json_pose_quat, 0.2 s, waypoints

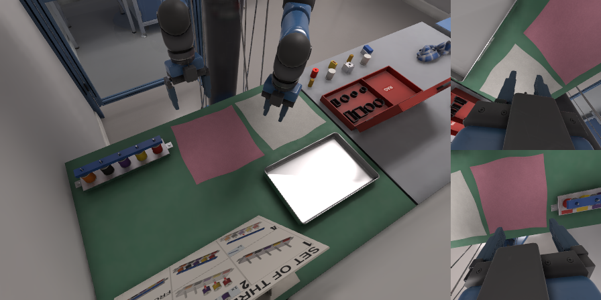R 354 -233 1007, 22 4 -97, 22 -98 1, 94. L 444 6 966, -1 -1 -100, -69 -72 1, 40. Base. Camera 869 -288 1530, -50 16 -85, 28 96 2
{"right": {"position": [0.354, -0.233, 1.007], "rotation": [0.008, -0.988, -0.109, -0.112], "gripper": 0.094}, "left": {"position": [0.444, 0.006, 0.966], "rotation": [0.004, 0.928, -0.371, -0.001], "gripper": 0.040}, "base": [0.000, 0.000, 0.000]}

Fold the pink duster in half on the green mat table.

{"right": {"position": [0.362, -0.236, 0.997], "rotation": [0.012, -0.978, -0.183, -0.098]}, "left": {"position": [0.440, -0.003, 0.959], "rotation": [0.004, 0.917, -0.400, -0.002]}}
